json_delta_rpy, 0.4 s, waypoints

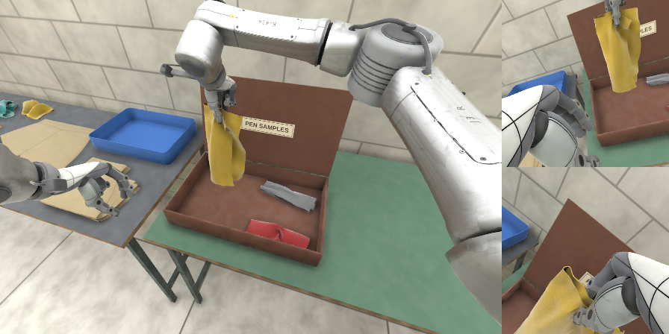R 710 10 1171, 0 0 -100, 93 -37 0, 0, tips 17 41 135, 25 54 136, 9 53 136, -11 46 60. L 489 256 1093, -5 -26 -97, -99 17 0, 34, tips 14 -25 134, 26 -76 135, 7 -76 135, -11 -43 71. Base. Camera 135 -9 1509, 72 -9 -69, -12 -99 0

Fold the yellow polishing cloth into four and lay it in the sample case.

{"right": {"position": {"x": 40.9, "y": 5.2, "z": -30.0}, "rotation": {"roll": -0.1, "pitch": -0.4, "yaw": -1.8}, "thumb": {"thumb_x": 3.0, "thumb_y": 23.9, "thumb_z": -8.9}, "index": {"index_x": -3.0, "index_y": -11.4, "index_z": -4.8}, "middle": {"middle_x": -3.1, "middle_y": -11.0, "middle_z": -6.2}, "ring": {"ring_x": 0.0, "ring_y": -0.8, "ring_z": 0.6}}, "left": {"position": {"x": -0.4, "y": -0.2, "z": -0.3}, "rotation": {"roll": 0.1, "pitch": 0.0, "yaw": 0.0}, "thumb": {"thumb_x": 0.1, "thumb_y": -0.3, "thumb_z": -0.1}, "index": {"index_x": 0.7, "index_y": -0.2, "index_z": 0.5}, "ring": {"ring_x": 0.0, "ring_y": 0.0, "ring_z": 0.1}}, "base": {"forward": -0.1, "left": 0.0, "turn_left": 0.0}}
